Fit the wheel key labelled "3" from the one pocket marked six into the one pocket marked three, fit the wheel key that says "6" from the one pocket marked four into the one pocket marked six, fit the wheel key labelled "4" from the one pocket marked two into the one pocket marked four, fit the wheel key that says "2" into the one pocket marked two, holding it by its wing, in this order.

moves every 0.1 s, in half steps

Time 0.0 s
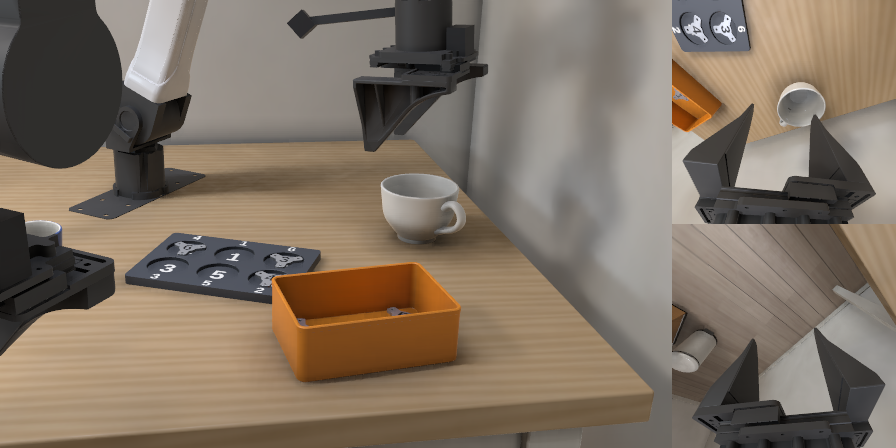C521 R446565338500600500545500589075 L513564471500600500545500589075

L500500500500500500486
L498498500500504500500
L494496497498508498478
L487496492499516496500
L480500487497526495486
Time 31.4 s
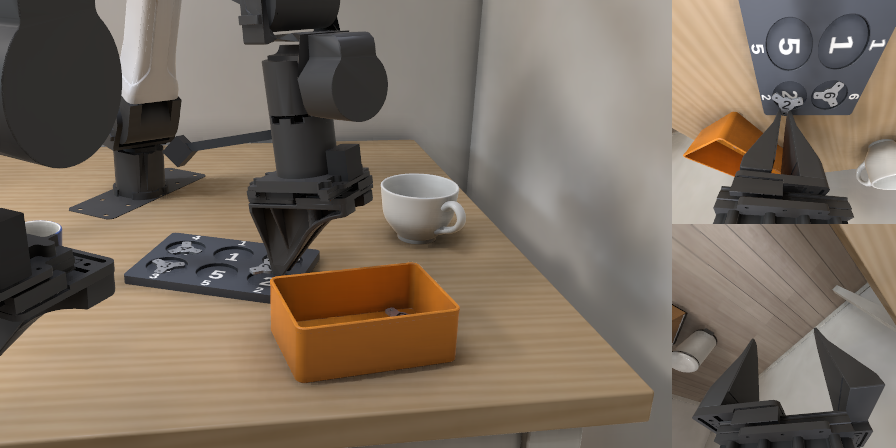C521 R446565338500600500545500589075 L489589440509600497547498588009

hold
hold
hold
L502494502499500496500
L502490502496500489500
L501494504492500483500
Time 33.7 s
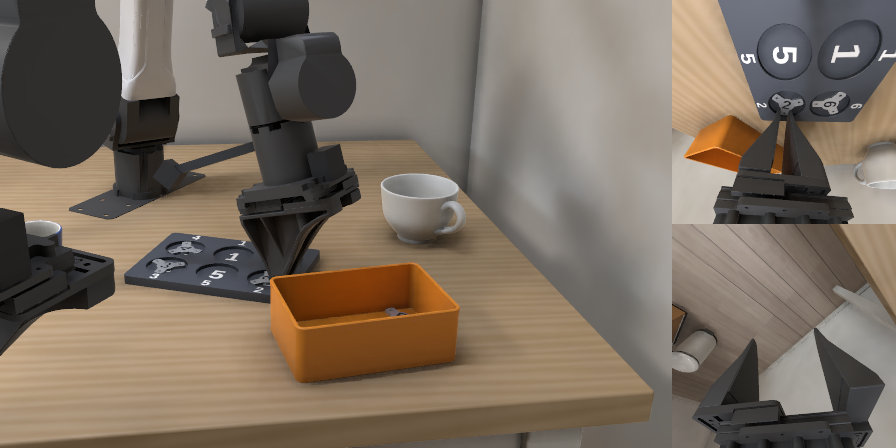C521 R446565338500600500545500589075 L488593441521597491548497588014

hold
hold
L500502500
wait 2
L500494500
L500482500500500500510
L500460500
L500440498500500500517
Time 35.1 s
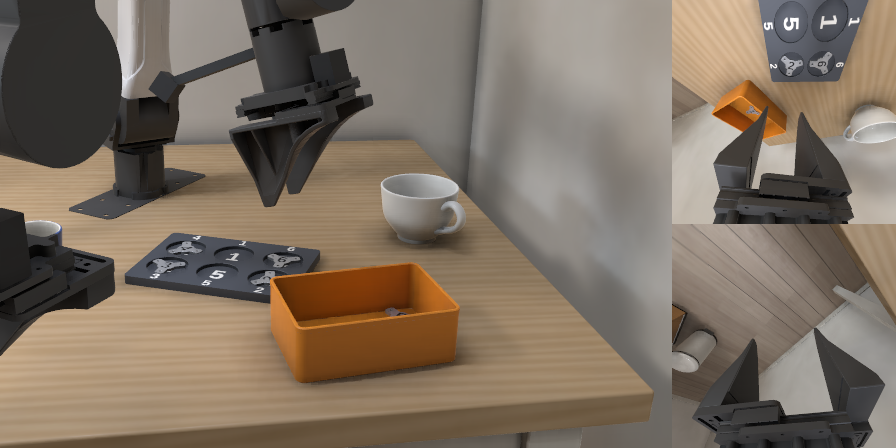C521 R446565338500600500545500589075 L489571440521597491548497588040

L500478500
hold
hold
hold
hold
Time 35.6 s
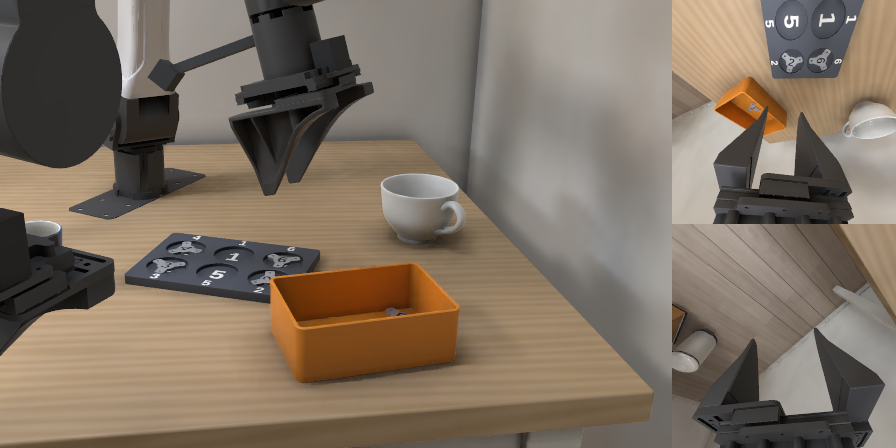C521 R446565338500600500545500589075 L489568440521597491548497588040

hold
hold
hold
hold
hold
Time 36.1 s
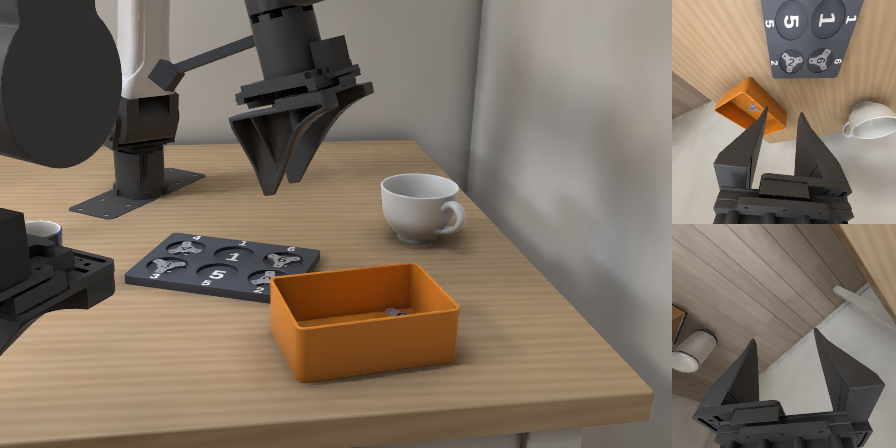C521 R446565338500600500545500589075 L489568440521597491548497588040

done
